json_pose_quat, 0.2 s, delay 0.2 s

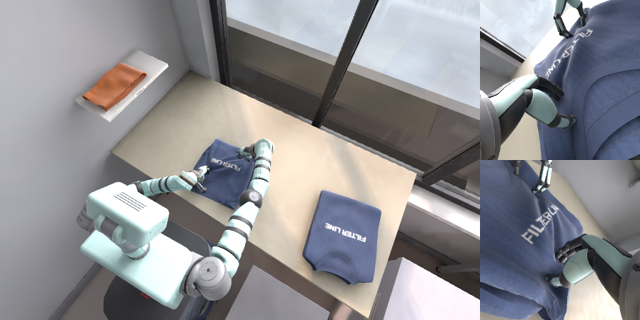R 642 -68 20, 0 3 -100, 1 100 3, 33, tips 13 14 104, 18 60 105, 4 61 105. L 456 65 18, 3 0 -100, -99 -11 -3, 44, tips 13 -10 105, 18 -67 106, 4 -66 105. Base. Camera 123 -347 1151, 39 23 -89, 45 -89 -3
{"right": {"position": [0.642, -0.068, 0.020], "rotation": [0.000, 0.003, 1.000, 0.014], "gripper": 0.033, "thumb": [0.013, 0.014, 0.104], "index": [0.018, 0.060, 0.105], "middle": [0.004, 0.061, 0.105]}, "left": {"position": [0.456, 0.065, 0.018], "rotation": [0.010, -0.745, 0.667, -0.010], "gripper": 0.044, "thumb": [0.013, -0.010, 0.105], "index": [0.018, -0.067, 0.106], "middle": [0.004, -0.066, 0.105]}, "base": [0.000, 0.000, 0.000]}

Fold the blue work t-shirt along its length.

{"right": {"position": [0.643, -0.063, 0.016], "rotation": [-0.001, 0.003, 1.000, 0.013], "gripper": 0.031, "thumb": [0.013, 0.018, 0.104]}, "left": {"position": [0.457, 0.071, 0.014], "rotation": [0.004, -0.745, 0.667, -0.009], "gripper": 0.043, "thumb": [0.012, -0.011, 0.105], "index": [0.018, -0.067, 0.105], "middle": [0.003, -0.067, 0.106]}, "base": [0.001, 0.050, -0.047]}
